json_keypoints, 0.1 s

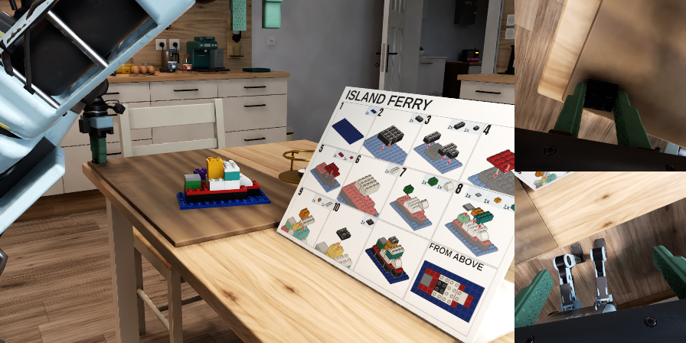R 419 -199 371, 0 0 -100, 0 -100 0, 110. L 258 635 26, 0 0 -100, 36 -93 0, 31. Base. Camera 190 -823 341, 34 91 -25, 94 -35 0
{"right": {"points": [419.1, -198.8, 490.9, 419.1, -133.7, 370.9, 419.1, -263.7, 370.9]}, "left": {"points": [257.8, 635.1, 145.6, 267.4, 611.2, 25.7, 248.9, 658.5, 25.5]}, "base": [0.0, 0.0, 0.000]}

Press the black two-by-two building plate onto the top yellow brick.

{"right": {"points": [419.4, -198.6, 490.7, 419.4, -133.5, 370.7, 419.4, -263.5, 370.7]}, "left": {"points": [262.2, 625.5, 153.1, 269.5, 607.1, 33.2, 255.6, 643.2, 33.0]}}
